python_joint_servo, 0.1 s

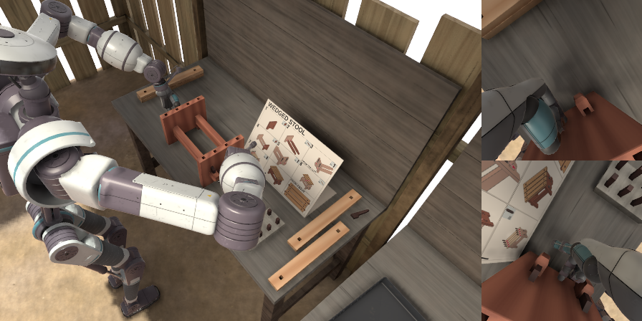R joints 105 58 -124 113 92 -40 140, 561 -170 75, 2 86 -51, -1 -51 -86, 0, tips 81 107 104, 24 70 156, 8 55 93. L joints 97 60 -113 111 92 -47 134, 569 178 78, -1 -86 -51, -1 -51 86, 0, tips 30 -54 100, 26 -60 154, 8 -55 93. Torso joints 531. Base. Camera 53 -945 1323, 37 48 -79, 79 -61 0
right.servo_j([1.837, 1.011, -2.170, 1.968, 1.604, -0.706, 2.435])
right.gripper.move(0.000)
right.move_thumb(0.081, 0.107, 0.104)
right.move_index(0.024, 0.070, 0.156)
right.move_middle(0.008, 0.055, 0.093)
left.servo_j([1.693, 1.053, -1.968, 1.936, 1.603, -0.816, 2.345])
left.gripper.move(0.000)
left.move_thumb(0.030, -0.054, 0.100)
left.move_index(0.026, -0.060, 0.154)
left.move_middle(0.008, -0.055, 0.093)
torso.move(0.531)
base.move(0.000, 0.000, 0.000)

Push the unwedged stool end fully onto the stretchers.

right.servo_j([1.827, 0.993, -2.162, 1.967, 1.608, -0.690, 2.441])
right.move_thumb(0.035, 0.051, 0.096)
right.move_index(0.026, 0.053, 0.151)
right.move_middle(0.009, 0.054, 0.093)
left.servo_j([1.683, 1.022, -1.965, 1.938, 1.592, -0.803, 2.371])
left.move_thumb(0.030, -0.055, 0.100)
left.move_index(0.027, -0.058, 0.153)
